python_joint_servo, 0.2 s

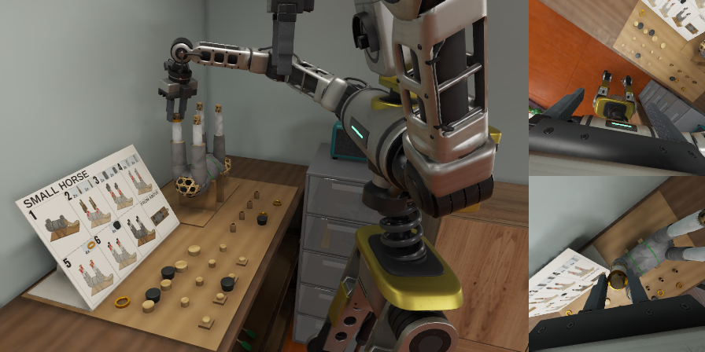R joints 113 54 -109 63 -89 87 49, 550 -473 351, 18 -17 -97, -68 -74 0, 34. L joints 154 22 -100 91 -30 104 -109, 274 56 582, 0 0 -100, 0 -100 0, 110. Torso joints 466. Base. Camera 333 674 648, -6 -92 -40, -100 5 3
right.servo_j([1.974, 0.948, -1.903, 1.093, -1.553, 1.518, 0.856])
right.gripper.move(0.034)
left.servo_j([2.694, 0.378, -1.750, 1.586, -0.522, 1.810, -1.897])
left.gripper.move(0.110)
torso.move(0.466)
base.move(0.000, 0.000, 0.000)

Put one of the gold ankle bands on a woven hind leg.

right.gripper.move(0.050)
